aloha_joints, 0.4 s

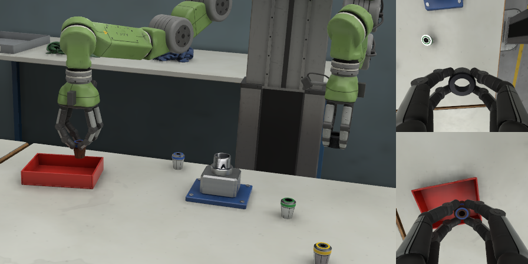R joints 29 19 32 48 137 123 18, 531 -451 91, 0 0 -100, 0 100 0, 7, tips 19 -11 146, 18 12 146, -18 11 145, -18 -10 145. L joints -7 -9 58 66 117 151 117, 495 150 158, 0 0 -100, -99 12 0, 29, tips 19 23 146, 18 -23 146, -18 -24 146, -18 24 146. Torso joints 843. Base. Camera 1787 73 544, -94 -18 -30, -20 98 5
[-0.114, -0.165, 1.009, 1.147, 2.042, 2.640, 2.040, 0.23, 0.019, 0.023, 0.146, 0.018, -0.023, 0.146, -0.018, -0.024, 0.146, -0.018, 0.024, 0.146, 0.513, 0.333, 0.553, 0.843, 2.399, 2.145, 0.315, 0.06, 0.019, -0.011, 0.146, 0.018, 0.012, 0.146, -0.018, 0.011, 0.145, -0.018, -0.010, 0.145, 0.843, 0.000, 0.000, 0.000]

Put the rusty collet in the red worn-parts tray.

[-0.114, -0.166, 1.011, 1.146, 2.041, 2.641, 2.040, 0.12, 0.018, 0.007, 0.140, 0.020, 0.000, 0.137, -0.016, 0.001, 0.137, -0.016, -0.001, 0.136, 0.513, 0.360, 0.470, 0.827, 2.461, 2.036, 0.377, 0.00, 0.019, -0.004, 0.142, 0.020, -0.002, 0.140, -0.016, -0.001, 0.140, -0.016, 0.003, 0.139, 0.843, 0.000, 0.000, 0.000]
